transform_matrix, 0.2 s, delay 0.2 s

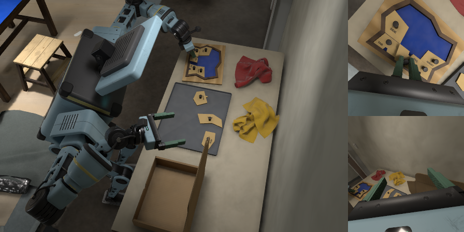R 456 -272 1210, 89 41 -21, 42 -90 4, 110. L 456 444 864, 32 12 -94, 38 -92 1, 15. Base. Camera 559 -896 2180, -10 57 -82, 99 12 -3
right matrix: 0.176 0.424 0.889 0.456 0.130 -0.905 0.406 -0.272 0.976 0.044 -0.214 1.210; gripper: 0.110
left matrix: 0.867 0.385 0.316 0.456 0.365 -0.923 0.120 0.444 0.338 0.011 -0.941 0.864; gripper: 0.015
base: 0.000 0.000 0.000

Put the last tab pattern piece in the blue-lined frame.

right matrix: 0.176 0.423 0.889 0.456 0.130 -0.905 0.405 -0.272 0.976 0.044 -0.214 1.210
left matrix: 0.865 0.392 0.314 0.457 0.372 -0.920 0.124 0.443 0.337 0.009 -0.941 0.857; gripper: 0.013
